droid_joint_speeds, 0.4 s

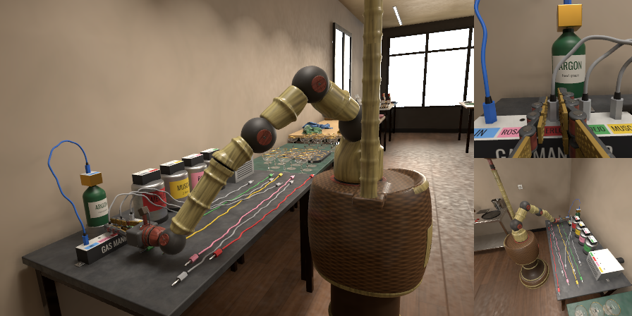R joints -45 52 66 23 -127 64 -31, 764 459 836, 100 -1 0, -1 -100 1, 16. Torso joints 205. Base. Camera -141 1105 1265, 50 -84 -21, -87 -50 -6

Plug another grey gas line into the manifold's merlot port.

[0.00, -0.04, 0.02, 0.01, 0.00, 0.04, 0.00, 0.77, 0.001, 0.000, 0.000, 0.000]
